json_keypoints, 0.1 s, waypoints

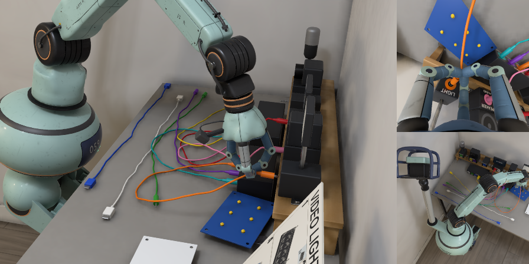R 542 -329 113, 26 -3 -96, 0 100 -3, 0, tips 0 -7 133, 7 2 133, -3 4 133. Base. Camera 602 -1222 652, -18 88 -45, 98 22 3
{"arm": {"points": [510.9, -325.2, 228.9, 542.2, -338.7, 113.4, 542.2, -318.7, 112.8], "thumb": [0.0, -7.4, 133.3], "index": [6.8, 2.4, 133.2], "middle": [-2.8, 4.5, 132.8]}, "base": [0.0, 0.0, 0.000]}

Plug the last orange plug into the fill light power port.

{"arm": {"points": [517.4, -326.1, 229.0, 548.5, -344.3, 113.5, 548.5, -314.4, 112.7], "thumb": [0.0, 7.6, 121.6], "index": [-13.4, -8.3, 114.7], "middle": [14.3, -8.3, 114.4]}, "base": [-0.2, 0.0, 0.000]}
